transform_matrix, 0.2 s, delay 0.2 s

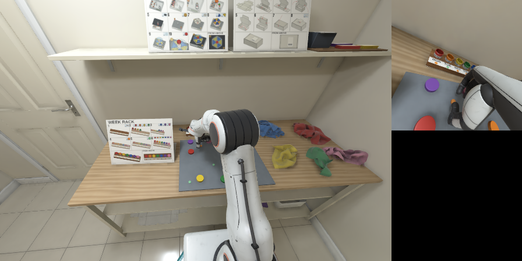R 730 49 31, 1 0 -100, 89 -45 1, 13, tips 24 42 155, 25 91 157, 9 62 105, -14 57 94, -30 56 84. Base. Camera 28 149 736, 77 -7 -63, -9 -100 0
matrix: 0.453 0.891 0.007 0.730 0.891 -0.453 -0.004 0.049 0.000 0.007 -1.000 0.031; gripper: 0.013; thumb: 0.024 0.042 0.155; index: 0.025 0.091 0.157; middle: 0.009 0.062 0.105; ring: -0.014 0.057 0.094; little: -0.030 0.056 0.084
base: 0.000 0.000 0.000

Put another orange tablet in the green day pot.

matrix: 0.453 0.891 0.004 0.729 0.892 -0.453 -0.004 0.048 -0.001 0.006 -1.000 0.024; thumb: 0.024 0.042 0.154; middle: 0.009 0.062 0.106
